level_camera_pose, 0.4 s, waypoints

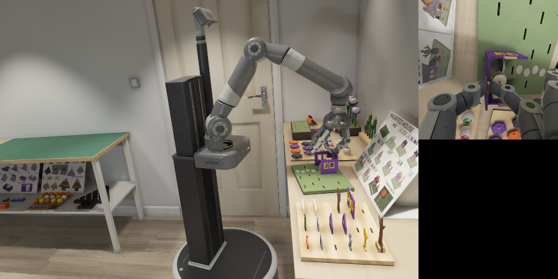R 502 536 1301, -9 100 1, -99 -9 6, 0, tips 0 -12 175, 30 103 173, 0 9 178, -30 95 177. Base. Camera 649, -4 31 95, 99 12 0
R626634575491600501401491506000t500500500i500500500m500500500r500500500 B500500500

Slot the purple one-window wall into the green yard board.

R626635575492600501401492506000t500512495i500505496m500480491
